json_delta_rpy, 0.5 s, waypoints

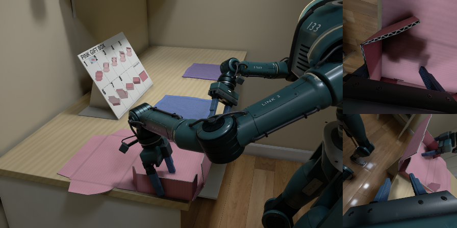R 371 -107 883, 9 71 -69, 62 51 60, 51. L 475 196 820, -32 4 -95, 0 -100 -5, 109. Base. Camera 221 987 1441, 25 -86 -44, -96 -27 -2

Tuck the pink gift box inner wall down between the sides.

{"right": {"position": {"x": -18.1, "y": 8.3, "z": 3.6}, "rotation": {"roll": -5.0, "pitch": -14.8, "yaw": 13.2}, "grip": 0.59}, "left": {"position": {"x": -0.7, "y": 0.2, "z": -9.1}, "rotation": {"roll": 1.8, "pitch": 0.0, "yaw": 0.4}, "grip": 1.00}}
